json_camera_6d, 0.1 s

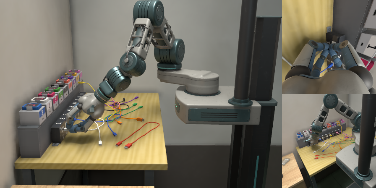R -264 124 1130, -70 68 21, -49 -67 55, 5, tips 0 -14 156, 11 0 155, 0 11 156, -14 0 157. Base. Camera 479, 0 -96 -27
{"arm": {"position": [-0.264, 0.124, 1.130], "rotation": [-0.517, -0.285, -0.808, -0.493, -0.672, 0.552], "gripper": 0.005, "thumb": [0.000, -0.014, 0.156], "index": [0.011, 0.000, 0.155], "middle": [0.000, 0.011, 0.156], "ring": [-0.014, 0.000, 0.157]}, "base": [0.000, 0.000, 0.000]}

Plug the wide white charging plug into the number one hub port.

{"arm": {"position": [-0.271, 0.124, 1.131], "rotation": [-0.516, -0.289, -0.806, -0.489, -0.674, 0.554], "gripper": 0.000, "thumb": [0.000, -0.007, 0.154], "index": [0.003, 0.000, 0.152], "middle": [0.000, 0.004, 0.153], "ring": [-0.004, 0.000, 0.152]}, "base": [0.000, 0.000, 0.000]}
